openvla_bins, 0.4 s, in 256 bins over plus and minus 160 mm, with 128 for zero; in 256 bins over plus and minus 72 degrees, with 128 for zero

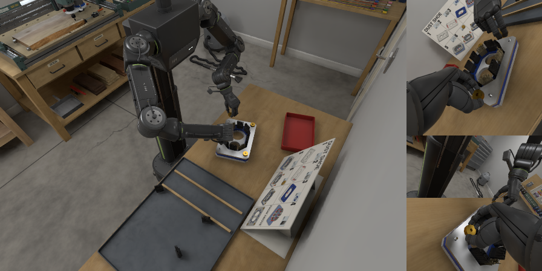R 86 25 1180, 5 63 77, 2 -78 63, 16, tips 12 25 104, 21 54 105, 6 53 105, -9 36 47, -18 35 43. L 145 -116 1293, 5 63 77, -61 -59 53, 16, tips 13 -24 104, 19 -54 106, 5 -52 105, -9 -36 47, -18 -35 42. Base. Camera 1873, -5 -63 -78

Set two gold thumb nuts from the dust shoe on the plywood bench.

161 65 177 130 160 168 5 128 128 128 128 128 128 128 128 128 128 128 128 128 128 128 171 82 178 128 133 134 4 128 128 128 128 128 128 128 128 128 128 128 128 128 128 128 128 128 128
